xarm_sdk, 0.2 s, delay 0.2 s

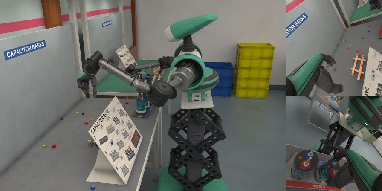R 347 -174 111, -2 0 -100, -92 38 2, 60, tips 15 10 124, 24 85 126, 6 84 126, -10 43 56, -22 42 51. L 519 418 345, 0 -1 -100, -76 65 -1, 73, tips 15 -3 125, 24 -91 126, 6 -91 126, -10 -40 66, -21 -39 59. Base. Camera 39 1565 784, 17 -92 -36, -99 -17 -3
right.set_servo_cartesian([346.6, -173.8, 111.3, 178.8, -0.4, -112.6])
right.set_gripper_position(529)
right.move_thumb(15.1, 9.7, 124.4)
right.move_index(24.3, 84.6, 125.6)
right.move_middle(5.8, 84.4, 125.9)
right.move_ring(-10.0, 42.9, 56.1)
right.move_little(-22.0, 42.0, 50.9)
left.set_servo_cartesian([518.6, 418.3, 344.7, -179.3, -0.4, -130.4])
left.set_gripper_position(646)
left.move_thumb(14.9, -2.8, 124.7)
left.move_index(24.1, -90.7, 125.6)
left.move_middle(5.9, -90.9, 125.5)
left.move_ring(-9.8, -40.5, 65.9)
left.move_little(-21.1, -39.5, 58.9)
base.move(0.0, 0.0, 0.0)

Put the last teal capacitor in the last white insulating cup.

right.set_servo_cartesian([346.8, -174.1, 110.2, 178.6, -0.5, -112.6])
right.set_gripper_position(617)
right.move_thumb(15.0, 3.6, 124.4)
right.move_index(24.3, 91.1, 125.5)
right.move_middle(5.8, 91.0, 125.7)
right.move_ring(-10.1, 43.0, 57.6)
right.move_little(-21.3, 41.1, 51.5)
left.set_servo_cartesian([519.1, 418.2, 344.7, -179.3, -0.4, -130.3])
left.set_gripper_position(645)
left.move_thumb(15.0, -3.1, 124.7)
left.move_middle(5.9, -91.0, 125.5)
left.move_ring(-9.9, -40.5, 65.9)
left.move_little(-21.6, -39.5, 58.3)
